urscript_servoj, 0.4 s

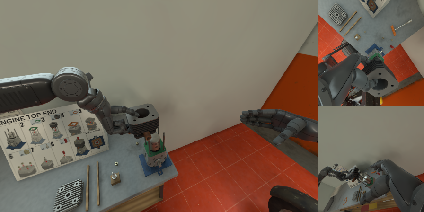R joints 25 127 -62 118 33 60 137, 281 -353 370, 0 98 -17, 100 -2 -6, 96, tips 15 -12 123, 21 106 124, 4 106 125, -13 107 122, -28 104 102. L joints 113 43 -100 114 112 -61 170, 412 29 326, 19 -88 -43, 10 -42 90, 39, tips 16 -25 123, 23 -80 125, 5 -79 125, -10 -43 56, -22 -42 51. Torso joints 383. Base. Camera 79 -15 639, 79 -12 -61, -15 -99 0
servoj([0.4432, 2.2196, -1.0785, 2.0555, 0.5843, 1.0497, 2.3867]) # right
rq_move(0) # right
set_thumb([0.015, -0.012, 0.123]) # right
set_index([0.021, 0.106, 0.124]) # right
set_middle([0.004, 0.106, 0.125]) # right
set_ring([-0.013, 0.107, 0.122]) # right
set_little([-0.028, 0.104, 0.102]) # right
servoj([1.9693, 0.7469, -1.7503, 1.9921, 1.9555, -1.0697, 2.9755]) # left
rq_move(150) # left
set_thumb([0.016, -0.025, 0.123]) # left
set_index([0.023, -0.080, 0.125]) # left
set_middle([0.005, -0.079, 0.125]) # left
set_ring([-0.010, -0.043, 0.056]) # left
set_little([-0.022, -0.042, 0.051]) # left
set_torso([0.383])
set_base([0.000, 0.000, 0.0000])

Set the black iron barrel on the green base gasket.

servoj([0.4448, 2.2210, -1.0798, 2.0632, 0.5852, 1.0438, 2.3823]) # right
servoj([2.1156, 0.5920, -1.9481, 1.9577, 2.0313, -0.8726, 3.0036]) # left
rq_move(189) # left
set_thumb([0.020, -0.060, 0.109]) # left
set_index([0.021, -0.052, 0.119]) # left
set_middle([0.005, -0.053, 0.117]) # left
set_ring([-0.011, -0.042, 0.056]) # left
set_little([-0.021, -0.041, 0.051]) # left
set_torso([0.384])
set_base([0.000, 0.000, -0.0001])
